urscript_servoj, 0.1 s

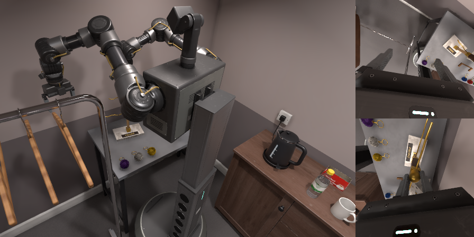R joints 108 3 -116 94 -64 16 88, 512 -43 338, 0 0 -100, 100 5 0, 28. L joints 118 -21 120 100 67 22 -167, 536 338 411, 0 0 -100, 0 -100 0, 110. Torso joints 902. Base. Camera -407 685 1038, 45 -66 -60, -77 -63 10
servoj([1.8789, 0.0541, -2.0217, 1.6421, -1.1158, 0.2781, 1.5346]) # right
rq_move(191) # right
servoj([2.0606, -0.3645, 2.0922, 1.7522, 1.1610, 0.3899, -2.9187]) # left
rq_move(0) # left
set_torso([0.902])
set_base([0.000, 0.000, 0.0000])

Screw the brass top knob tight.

servoj([1.8301, 0.0705, -1.9440, 1.6274, -1.2046, 0.2420, 2.0312]) # right
rq_move(255) # right
servoj([2.0611, -0.3644, 2.0921, 1.7513, 1.1614, 0.3908, -2.9179]) # left
set_base([0.000, 0.000, 0.0004])
